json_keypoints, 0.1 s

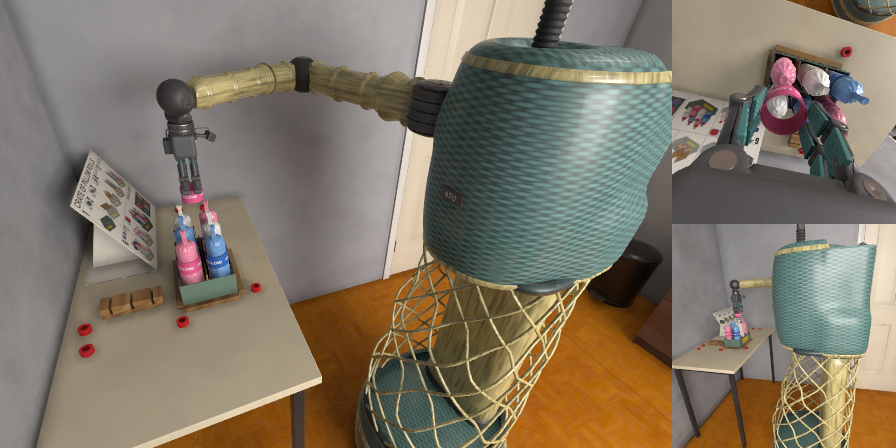R 643 -524 293, 2 0 -100, 13 99 0, 55. Base. Camera 743 433 737, -44 -72 -54, -87 49 5
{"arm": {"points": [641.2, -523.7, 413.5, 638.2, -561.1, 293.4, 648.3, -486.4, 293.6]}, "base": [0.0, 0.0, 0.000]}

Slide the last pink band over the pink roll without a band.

{"arm": {"points": [613.8, -528.8, 406.9, 610.0, -562.0, 286.7, 619.1, -494.8, 287.0]}}
